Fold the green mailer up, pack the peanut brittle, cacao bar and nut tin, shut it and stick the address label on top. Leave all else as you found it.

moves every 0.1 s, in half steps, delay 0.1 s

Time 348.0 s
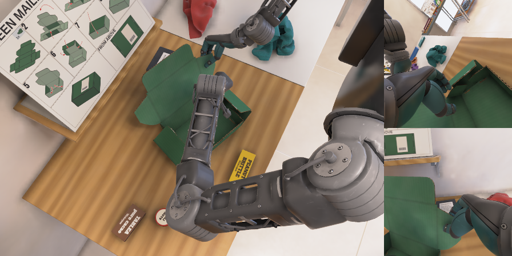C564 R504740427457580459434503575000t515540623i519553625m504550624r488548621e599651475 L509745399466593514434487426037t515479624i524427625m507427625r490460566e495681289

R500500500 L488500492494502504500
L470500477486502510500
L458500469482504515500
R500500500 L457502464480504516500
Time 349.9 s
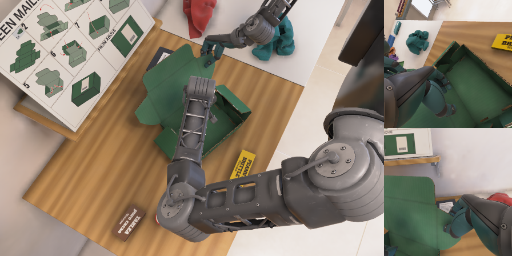C564 R504740427457580459434503575000t515539623i520553625m505550624r487548621e599651475 L493750386450586496437460433037t515479624i524427625m506427625r490460566e491676288

hold
L491506497496500499500t500495500i500504500m500505500
Rt499527487i497485493 L472522488488498492500
R499500502i497486493 L454534480482494485500
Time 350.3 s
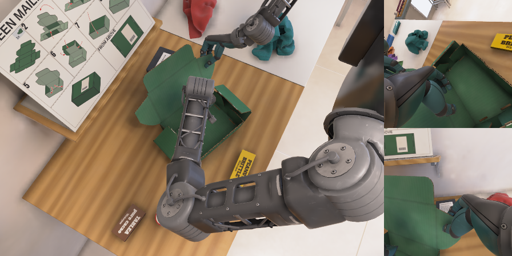C564 R504740427457580459434503575000t515539624i523552625m506550624r487549622e599651475 L492751386451587494437459434033t515477624i524429625m506429625r490460566e491676288

Ri498484492 L448534478482494483500i500501500m500501500
Rt500526488i501479490 L453526478486496487500t501490498i500504500m500505499r500500498
Ri499482491m500489493 L462514476492498493500t500499500i500500501m500501500r500500499
Ri498484492 L469506474t500491498i500504499m500505499r500500498
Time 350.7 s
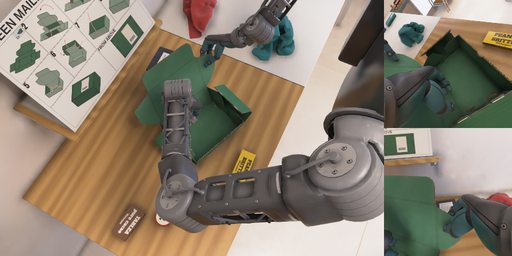C564 R504740427457580459434503575000t515540623i522553625m505550624r487548621e599651475 L483757381460590482435458436026t515473624i524432625m506433625r490460566e490675292

Ri499482492m501490494 L473502474t499504501i500499500m500498501r500500501
Ri499481491m503493496 L473500474i501500500
Rm502492495 L472500476i500499501
Ri500480490m499489493 L474502476
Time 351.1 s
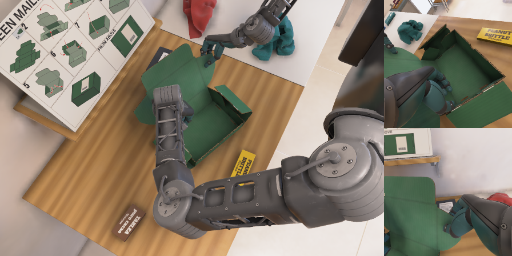C564 R504740427457580459434503575000t515540623i521553625m506551624r487548621e599651475 L476758375461590481435458437024t515472624i524433625m506433625r490460566e490674289

Ri498483492 L477506480
Ri498484492m501491494 L482514483
Ri499482492m503493496 L491524490
Ri499481491 L499530497
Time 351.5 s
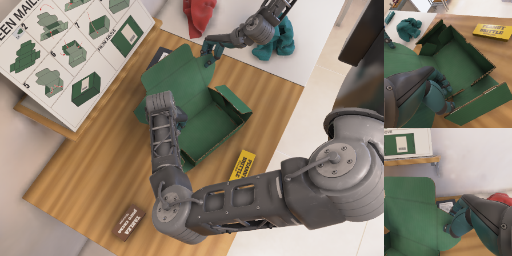C564 R504740427457580459434503575000t515540623i519553625m502550623r487548621e599651475 L471760371460590481435458436025t515473624i524433626m506433626r490460566e489673286

Ri501478489m503492495 L502532501
L502526501
Ri498482491m501490494 L502514501
hold
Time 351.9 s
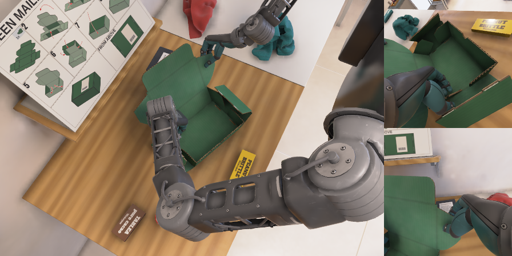C564 R504740427457580459434503575000t515540623i520553625m505551623r487548621e599651475 L471766371461590481435458437025t515473624i524433626m506433626r490460566e491676288

hold
Ri497485493m497489493
Ri496487494 Lt500495500i500506500m500505500
L501500503
L503500503t500495500i500506500m500506500
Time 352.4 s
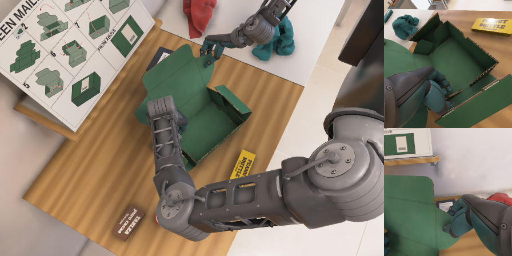C564 R504740427457580459434503575000t517539624i524553625m508550623r487548621e599651475 L471766371460590481435458437024t515473624i524434626m506433626r490460566e491676288

Rt497525488i498483492m497488492r501496498 L504500501t500496500i500507500m500506500
Ri499482491 Lt500496500i500506500m500506500
Lt500496500i500507499m500506499
Ri498483492m500491495 Lt500496500i500507499m500506499
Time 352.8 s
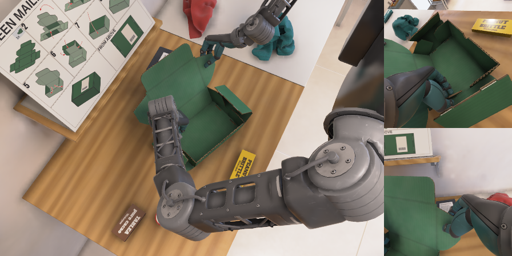C564 R504740427457580459433503575000t516540623i522553625m504550623r488547621e599651475 L472766372460590481435458437010t515467624i524443626m506441626r490460566e491676288

Ri500479490m501492496 Lt500499500i500502500m500505500
Rt499519492i502482492m501494497r500499499 L500500500t501494498i499503499m500502499
Rt500507498i502493498m502498499r500499500 L500500500t502481493i497509496m500507496r500499498
Rt500499500i499501500m500501500r500501500 Lt504470486i496515493m499512492r500500497
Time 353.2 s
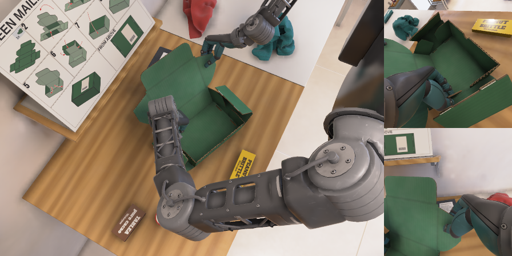C564 R504740427457580459433503575000t515540623i520553625m502550623r488547621e599651475 L472766372461590481435458437005t515466625i524445626m506445626r490460566e491676288

Rt500497500i498503500m500503500r500503500 Lt503470486i496517492m499514492
Rt500496500i499506500m500505500 L498500499498500499500i497517492m499514492r500500497
Rt500483500i499516500m499519501r499523501 Lr500500497
Rt500479500i500520499m500519501r499527501 Li499517492
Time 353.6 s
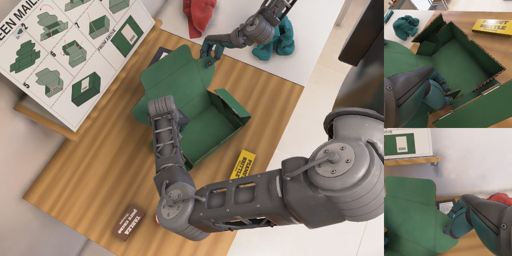C564 R504740427457580459434503575002t515537624i519555626m502552623r488549621e599651475 L472766372461590481435458436000t515461623i520446625m507447624r490460563e491676289

Rt500484500i502517499m501515501r500522500 L502500501i495514493r500500497
Rt500493500i502509500m502510501r501510500
Rr501504500
Lt504472486i500515493r500499498
